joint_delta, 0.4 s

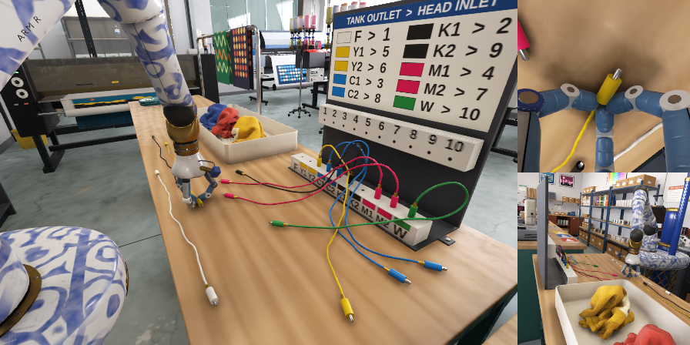R joints -19 41 24 111 -28 33 -118, 403 267 818, 0 1 -100, -100 3 0, 4, tips 0 -15 132, 9 6 131, -3 3 131. Torso joints 527. Base. Camera 289 -339 1190, 41 80 -44, 88 -47 -3

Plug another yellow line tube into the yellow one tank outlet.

R553417539499555574441496t500505497i496497497m506496496 T501 B500500500
